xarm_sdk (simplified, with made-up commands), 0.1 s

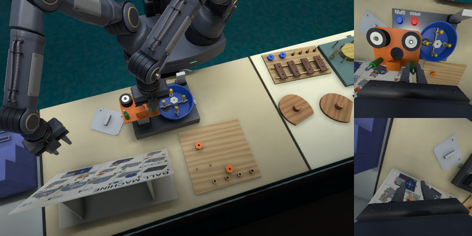R 455 -502 183, 0 0 -100, -49 87 0, 41. L 403 -168 203, 0 0 -100, -2 100 0, 15. Base. Camera 781 -185 913, -40 11 -91, 27 96 0
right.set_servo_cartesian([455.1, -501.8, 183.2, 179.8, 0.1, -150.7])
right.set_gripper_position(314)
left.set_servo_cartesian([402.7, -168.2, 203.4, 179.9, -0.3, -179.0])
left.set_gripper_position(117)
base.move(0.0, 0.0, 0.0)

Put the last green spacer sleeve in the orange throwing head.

right.set_servo_cartesian([454.9, -501.8, 183.3, 179.8, 0.1, -150.7])
left.set_servo_cartesian([401.9, -167.7, 196.7, 179.7, 0.1, -179.0])
left.set_gripper_position(233)
